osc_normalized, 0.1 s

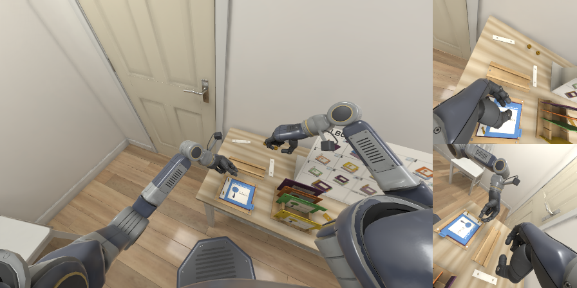R 420 -295 213, 0 1 -100, 49 87 1, 13, tips 18 27 107, 17 67 108, 6 43 74, -10 40 66, -21 38 59. L 406 -130 99, -54 -68 -49, -76 15 64, 11, tips 15 -34 124, 24 -60 125, 6 -61 126, -10 -40 66, -21 -39 60. Base. Camera 109 -12 675, 63 -8 -77, -13 -99 0

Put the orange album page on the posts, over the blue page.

[0.023, -0.111, 0.081, 0.000, 0.000, 0.000, 0.74, 0.000, 0.000, 0.000, 0.000, 0.000, 0.000, 0.000, 0.000, 0.000, 0.000, 0.000, 0.000, 0.000, 0.000, 0.000, -0.035, -0.070, -0.001, -0.076, -0.072, -0.027, 0.76, 0.000, 0.000, 0.000, 0.000, 0.000, 0.000, 0.000, 0.000, 0.000, 0.000, 0.000, 0.000, 0.000, 0.000, 0.000, 0.000, 0.000, 0.000]
